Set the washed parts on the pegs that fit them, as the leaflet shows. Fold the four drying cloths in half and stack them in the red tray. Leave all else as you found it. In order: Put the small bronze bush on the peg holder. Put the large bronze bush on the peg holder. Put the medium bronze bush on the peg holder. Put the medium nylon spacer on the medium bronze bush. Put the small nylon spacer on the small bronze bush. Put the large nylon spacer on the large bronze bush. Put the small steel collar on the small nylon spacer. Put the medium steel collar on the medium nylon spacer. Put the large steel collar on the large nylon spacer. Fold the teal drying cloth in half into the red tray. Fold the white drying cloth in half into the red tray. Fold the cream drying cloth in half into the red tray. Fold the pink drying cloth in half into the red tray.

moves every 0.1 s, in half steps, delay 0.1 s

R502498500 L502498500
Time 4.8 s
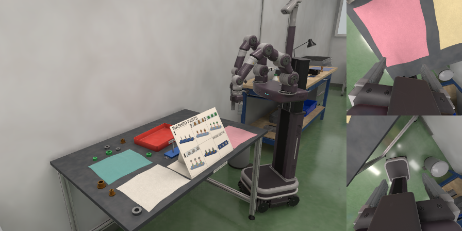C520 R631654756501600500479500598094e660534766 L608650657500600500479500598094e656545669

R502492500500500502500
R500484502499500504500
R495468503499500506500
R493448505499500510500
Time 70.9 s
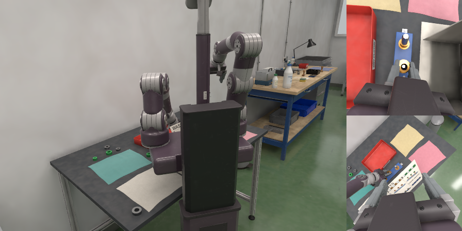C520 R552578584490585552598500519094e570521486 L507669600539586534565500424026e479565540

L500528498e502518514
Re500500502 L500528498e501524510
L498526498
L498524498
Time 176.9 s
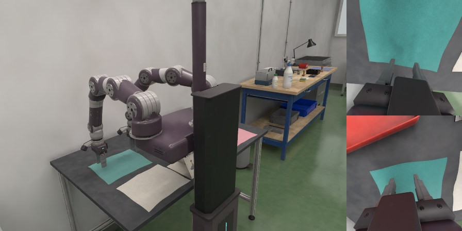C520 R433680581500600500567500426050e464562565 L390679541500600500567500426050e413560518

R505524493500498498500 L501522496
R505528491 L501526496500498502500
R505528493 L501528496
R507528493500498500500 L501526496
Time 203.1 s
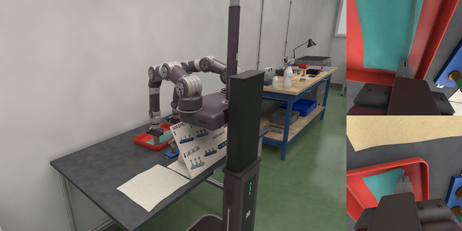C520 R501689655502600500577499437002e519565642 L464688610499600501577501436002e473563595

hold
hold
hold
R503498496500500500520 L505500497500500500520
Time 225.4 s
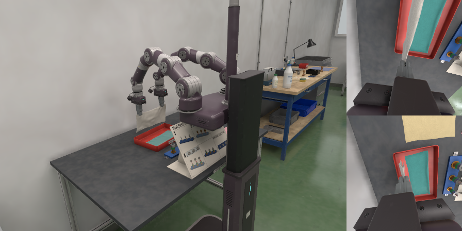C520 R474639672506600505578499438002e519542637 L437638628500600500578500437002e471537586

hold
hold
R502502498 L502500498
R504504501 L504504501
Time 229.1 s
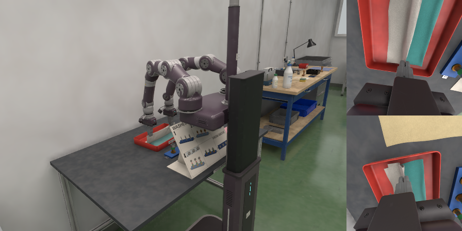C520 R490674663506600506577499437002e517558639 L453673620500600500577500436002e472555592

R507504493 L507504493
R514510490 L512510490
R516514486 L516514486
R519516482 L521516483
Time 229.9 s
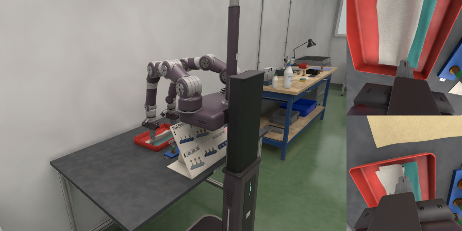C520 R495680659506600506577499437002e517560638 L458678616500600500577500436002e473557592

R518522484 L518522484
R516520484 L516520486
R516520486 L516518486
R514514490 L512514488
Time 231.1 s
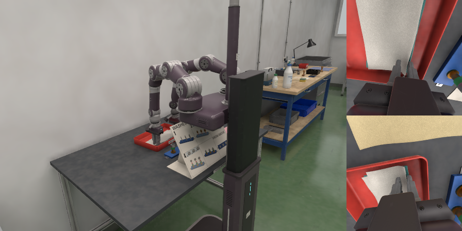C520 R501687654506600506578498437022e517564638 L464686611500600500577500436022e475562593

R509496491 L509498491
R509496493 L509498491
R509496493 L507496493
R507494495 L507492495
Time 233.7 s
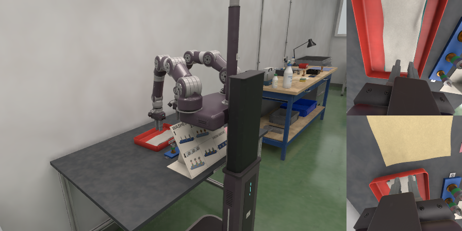C520 R506668672501600500575499434022e529549649 L468667628500600500574500433022e483549596

hold
hold
B500497500
B499489500
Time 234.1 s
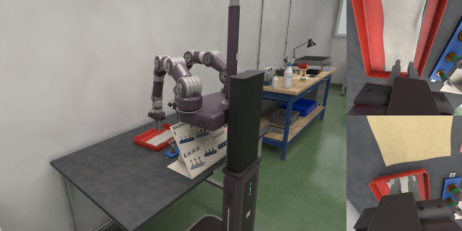C520 R506668672501600500575499434022e529549649 L468667628500600500574500433022e483549596

B497478500
B495466499
B494455499
B492446499
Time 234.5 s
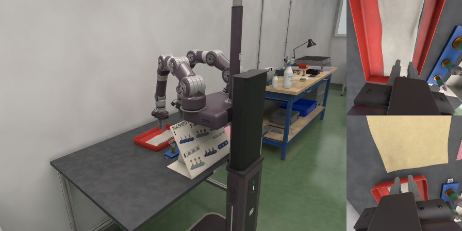C520 R514668678502600501575499434022e535549654 L476667634500600501574500433022e490549601

L506498503 B491440499
B491436499
B491433499
B491433499
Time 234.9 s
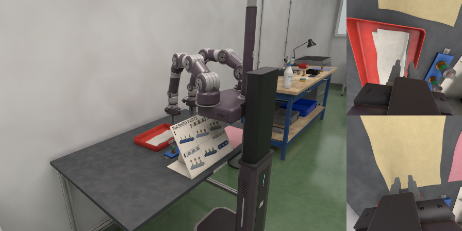C520 R536668695501600500575499433022e555549669 L497667650500600500574500433022e509549617

B491437499
B492441499
B493449499
B494458499
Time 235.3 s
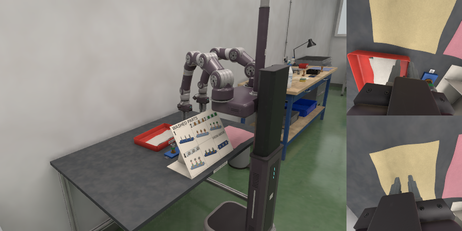C520 R557668711501600500574499433022e576549685 L518667667499600500574500433022e530549633

B496468499
B498480500
hold
hold
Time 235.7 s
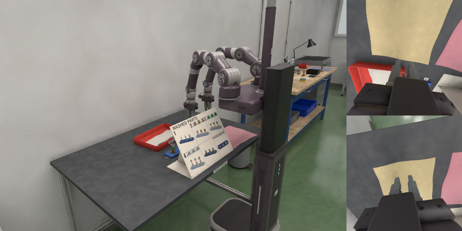C520 R566668718501600500574499433022e588549694 L528667674499600500574500433022e541549642

hold
hold
hold
hold
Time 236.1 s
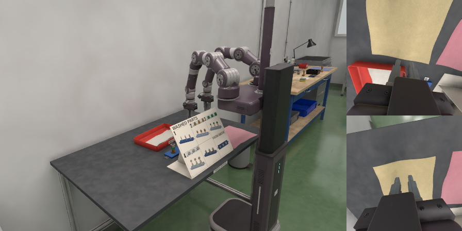C520 R565668718502600500574499433022e588549694 L527667673500600500574500433022e542549642

hold
hold
hold
R499506496500500500528 L498506498500500500528
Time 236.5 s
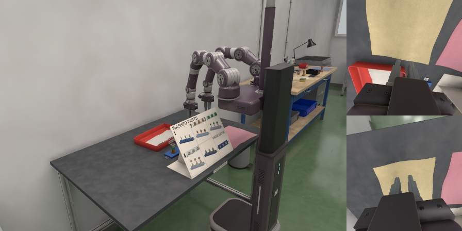C520 R566668718501600500574499433022e588549694 L527667674500600500574500433022e542549642

R501514496 L498516500
R498530498 L496530501
R496542497 L492542503
R495550495 L489552505
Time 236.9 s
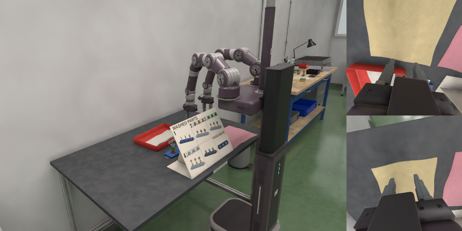C520 R565673718502600500574499433050e587552695 L526672674500600500574500433050e541553643

R495552495 L492554503
R497552495 L496554499
R501550496 L498550498
R502542498 L500544498
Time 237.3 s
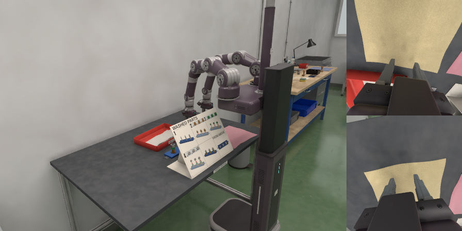C520 R564684717502600500574498433050e585562696 L525683675500600500574500433050e539564644

R502534498 L502534498
R500522498 L502522498
R500514498 L500514498
R500508498 L500508498
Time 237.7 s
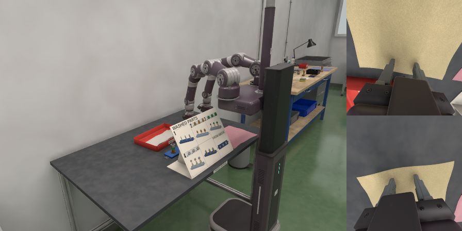C520 R564691717502600500574499433050e585570696 L525690675500600500574500433050e539571645

R502506498 L500506498
R500504498 L500504498
R500504498 L500504498
hold
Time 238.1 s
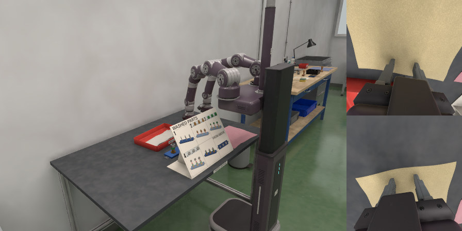C520 R564692717501600500574499433050e585571696 L525691675500600500574501433050e539573645

hold
R500504498500500500495 L500504498500500500495
hold
R500504498500500500495 L500506498500500500495
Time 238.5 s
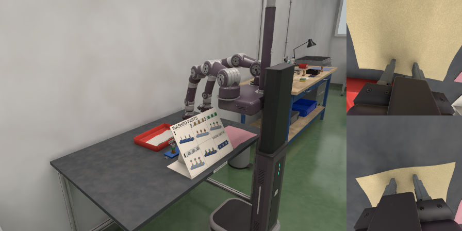C520 R564692717501600500574499433046e585571696 L525691675499600500574500433046e539573645

hold
R502504498500500500495 L500506498500500498495
hold
R500504498500500500495 L502506498500500500495
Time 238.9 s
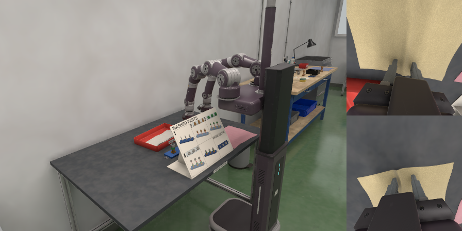C520 R564692717501600500574499433037e585571696 L524691675500600500574500433037e539573645

hold
R502504498502500500495 L503506496500500500495
hold
R502504498500500500495 L503506496500500500495
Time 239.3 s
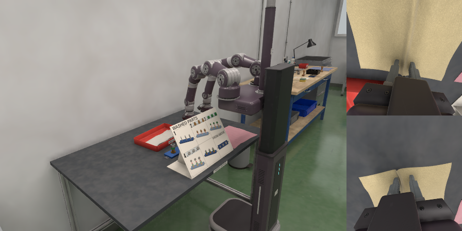C520 R564692717501600501574500433028e585571696 L524691675500600500574501433029e539573645

hold
R500504500500500500495 L500506498500500498495
hold
R500504500500500500495 L500506498500500500495
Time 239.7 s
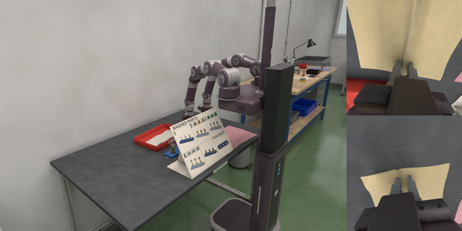C520 R564692717501600500574499433019e585571696 L525691675500600500574500432020e539573645

hold
R500504498502500500495 L503506496500500500495
hold
R502504498500500500497 L501506496500500500497
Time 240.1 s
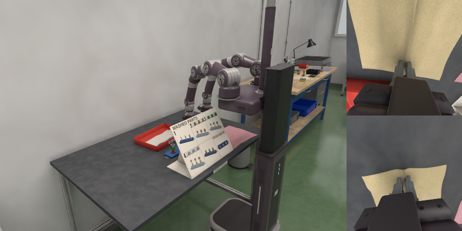C520 R564692717501600501574500433011e585571696 L524691675500600500574501432011e539573645

hold
R502504498500500500497 L501506496498500500497
hold
R502504498500500498497 L501506496500500500497
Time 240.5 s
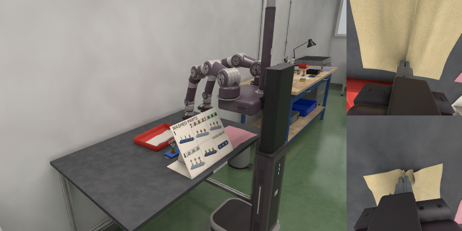C520 R564692717501600500574499433003e585571696 L524691675500600500574500432002e539573645

hold
hold
R502504498500500500504 L501506496500500500504
hold
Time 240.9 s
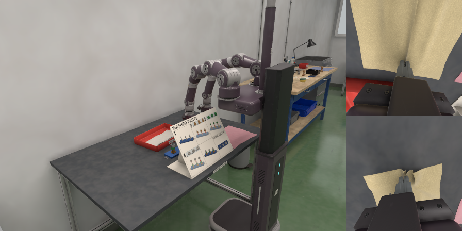C520 R564692717501600500574499433002e585571696 L524691675499600500574501433002e539573645

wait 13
R502500498 L501502496
R502496498 L501496496
R502486498 L501486496
R502474498 L501474496
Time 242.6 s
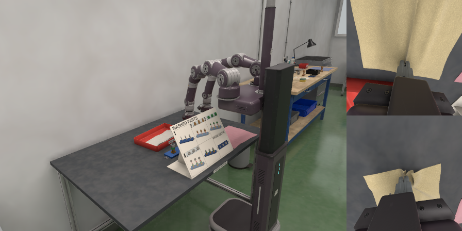C520 R564692717501600500574499433002e585571696 L524691675500600501574501433002e539573645

R502460498 L503462496
R502452498 L503454496
R502448498 L501448496
R500446498 L500446498
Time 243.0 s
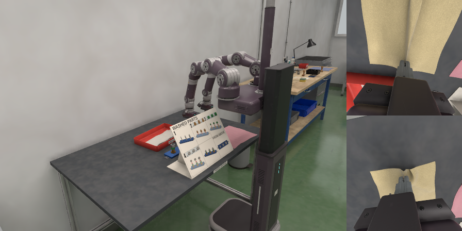C520 R564685717501600500574499433002e585564696 L525684675499600501574501433002e539566644

R500444498 L500444498
R500442498 L500442498
R502442498 L498442498
R500442498 L498442498
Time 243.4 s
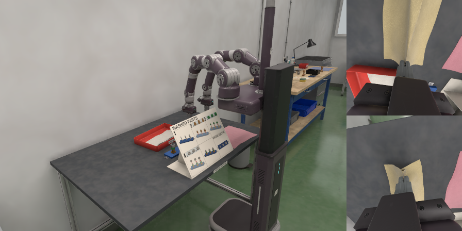C520 R564673717501600500574499433002e586554694 L525672675499600501574501433002e540555643

R498442500 L498444498
R496442499 L496444497
R494444499 L492444499
R490444499 L490444499
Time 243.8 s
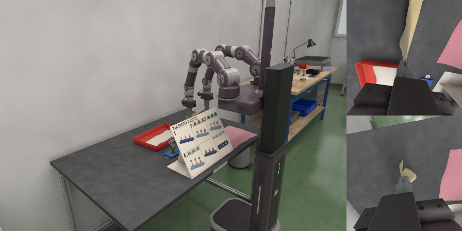C520 R564662717501600500574499433002e588544692 L524661675499600501574501432002e541545640

R486444500500498500500 L486444500
R480446501 L482448499
R471452502 L474454500498498500500
R463460503 L465460501
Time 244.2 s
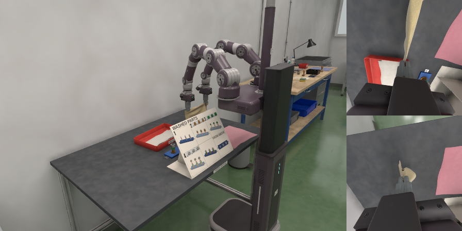C520 R561650718501600500575500434002e590536689 L521649675500600501574501433002e541537637

R455470504500498500500 L457468502500498500500
R451478505500496500500 L453478501500498500500
R447482504500496500500 L451484503500496500500
R447484504 L451486503
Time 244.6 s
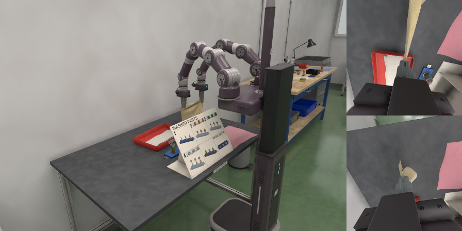C520 R552644719501600500576499435002e587535687 L513643676500600500575500434002e537535635

R451488505500498500500 L455488502
R457488506 L459488502500498502500
R465490503500498502500 L465490501
R471492502502498502500 L474490500
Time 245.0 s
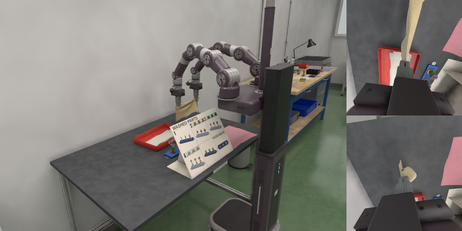C520 R541641720502600500577498436002e583540687 L503640677500600500576500435002e533538633

R480494501 L484494498500498500500
R490496501 L490496501
R496496499
hold
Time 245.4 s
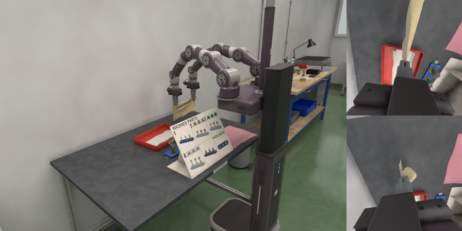C520 R536640721501600501577499436002e581542686 L499639677500600500577500436002e531539633

hold
hold
hold
hold
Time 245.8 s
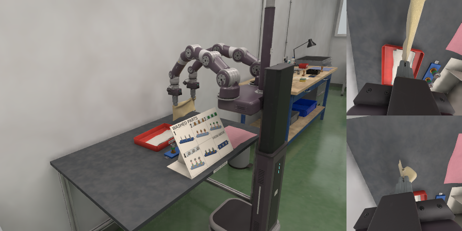C520 R536640721501600501577500436002e581542686 L499639677500600500577500436002e531539633

L502498498
hold
hold
hold
hold
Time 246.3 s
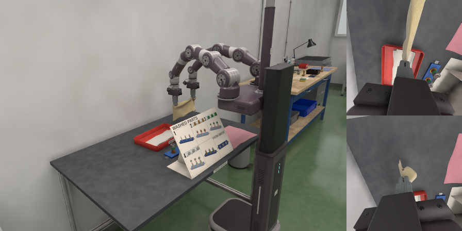C520 R536640721501600501577499436002e581542686 L499639677500600500577500436002e531539633

hold
B500503500
B502511500
B503522500
B505534500
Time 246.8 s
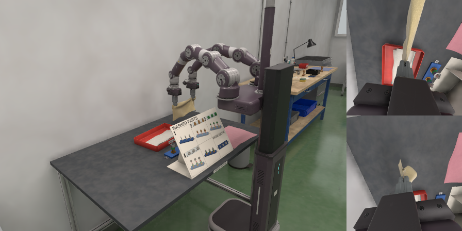C520 R535640720501600500577500436002e579542685 L497639676500600499577500436002e529539632

R493498491 B507545500
B508555500
B509561501
B509566501
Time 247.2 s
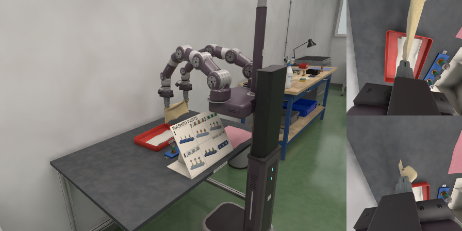C520 R518640707501600501577499436002e565542674 L480639664500600500577500436002e515539621

L504496499 B510568500
B510567500
B510565500
B509560501
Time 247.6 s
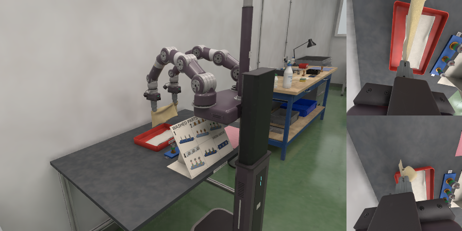C520 R495640690501600501577500436002e543542658 L458639647500600500577500436002e493539605

B507553500
B506544500
B505533500
B503521501
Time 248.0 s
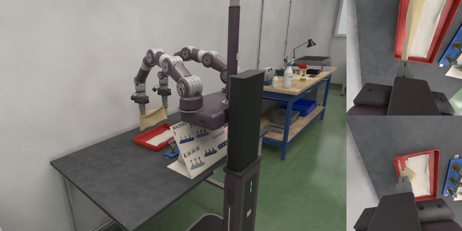C520 R478640677502600501577499437002e525542644 L441639633500600500577500436002e475539591

hold
hold
hold
B500500500
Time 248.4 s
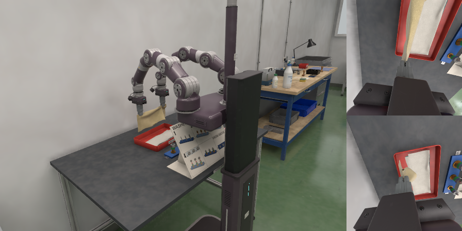C520 R476640675501600501577500437002e521542641 L438639632500600500577500436002e471539587

hold
hold
hold
hold
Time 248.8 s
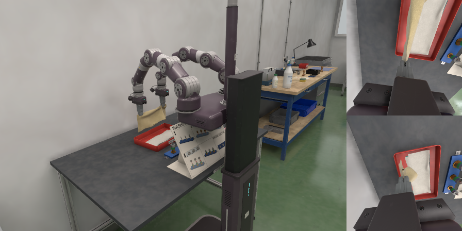C520 R475640675501600501577499437002e520542641 L438639631500600500577500436002e470539587

hold
hold
hold
hold
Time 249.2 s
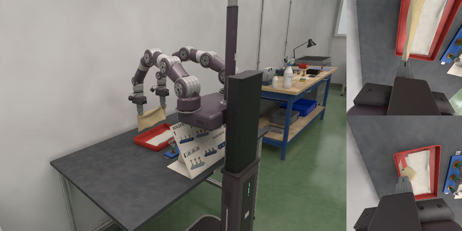C520 R476640675501600501577500437002e520542641 L438639632500600500577500436002e470539587

hold
hold
hold
hold
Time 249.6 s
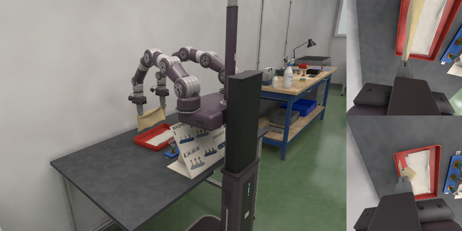C520 R475640675501600501577499437002e520542641 L438639631500600500577500436002e470539587

hold
hold
hold
hold
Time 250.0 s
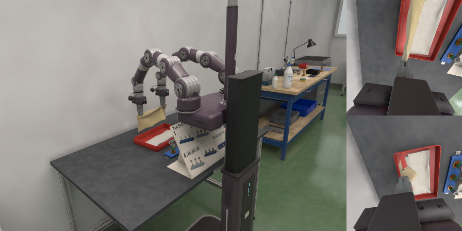C520 R476640675501600501577500437002e520542641 L438639631500600500577500436002e470539587

hold
R502502498 L502502498
R502506498 L502506498
R502514500502500498500 L502514498
R502522500505500497500 L500520498
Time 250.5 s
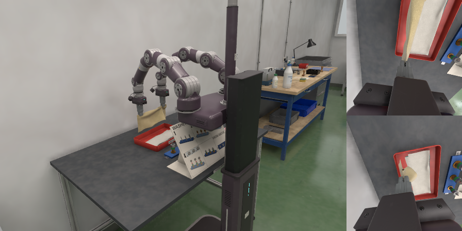C520 R476641675501600501577499437002e520543641 L438640631500600500577500436002e470539588

R502528500505500497500 L500528498
R500530500505500497500 L500530498
R502534500505500495500 L500532498502500500500
R502532500505500495500 L500532498
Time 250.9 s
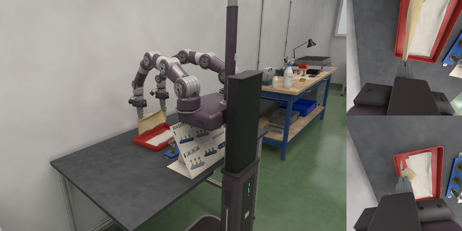C520 R476647676504600503577499436002e518547641 L438646632500600500577500436002e469543589

R502530500505500497500 L500530498
R502524500504500499500 L503524496
R504518501 L503516496
R504510501502498498500 L502510498
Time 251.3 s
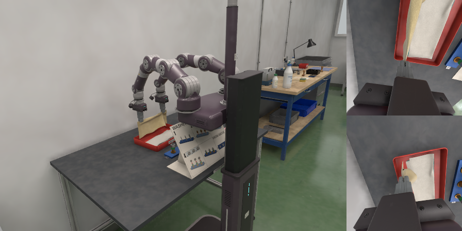C520 R475653676507600506577499436002e516553641 L438652632500600500577500436002e468548590

R502504500
hold
hold
hold
